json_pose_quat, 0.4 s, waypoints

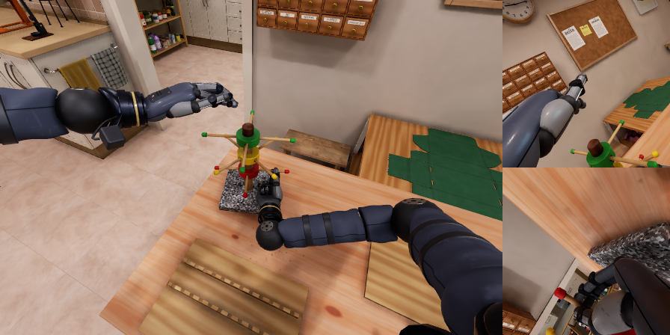R 575 -167 120, 88 -23 42, 41 -6 -91, 3, tips 16 37 124, 24 55 126, 7 56 125, -10 43 56, -22 42 51. L 522 -1 366, 13 -62 -77, -34 70 -63, 0, tips 56 -104 75, 21 -106 124, 4 -106 126, -12 -107 122, -32 -102 104. Base. Head -10 47. Camera 129 -13 643, 67 -11 -73, -17 -99 0
{"right": {"position": [0.575, -0.167, 0.120], "rotation": [0.529, -0.321, 0.434, -0.654], "gripper": 0.003, "thumb": [0.016, 0.037, 0.124], "index": [0.024, 0.055, 0.126], "middle": [0.007, 0.056, 0.125], "ring": [-0.010, 0.043, 0.056], "little": [-0.022, 0.042, 0.051]}, "left": {"position": [0.522, -0.001, 0.366], "rotation": [0.003, -0.184, 0.923, -0.339], "gripper": 0.000, "thumb": [0.056, -0.104, 0.075], "index": [0.021, -0.106, 0.124], "middle": [0.004, -0.106, 0.126], "ring": [-0.012, -0.107, 0.122], "little": [-0.032, -0.102, 0.104]}, "base": [0.000, 0.000, 0.000], "head": [-0.169, 0.819]}

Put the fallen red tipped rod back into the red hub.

{"right": {"position": [0.575, -0.170, 0.121], "rotation": [0.529, -0.319, 0.434, -0.656], "gripper": 0.000, "thumb": [0.015, 0.048, 0.121], "index": [0.022, 0.049, 0.123], "middle": [0.006, 0.051, 0.123], "little": [-0.021, 0.041, 0.052]}, "left": {"index": [0.022, -0.106, 0.124], "little": [-0.032, -0.104, 0.103]}, "head": [-0.158, 0.822]}
